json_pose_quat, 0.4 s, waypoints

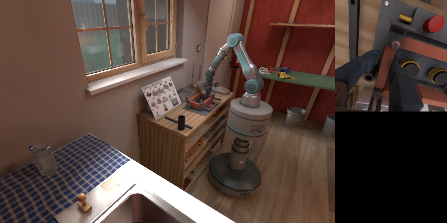R 351 289 58, 0 1 -100, -75 66 0, 31. Base. Camera -1338 847 822, 87 -7 -48, -8 -100 1
{"arm": {"position": [0.351, 0.289, 0.058], "rotation": [0.002, -0.414, 0.910, 0.004], "gripper": 0.031}, "base": [0.000, 0.000, 0.000]}

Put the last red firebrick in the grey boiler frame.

{"arm": {"position": [0.350, 0.290, 0.060], "gripper": 0.033}}
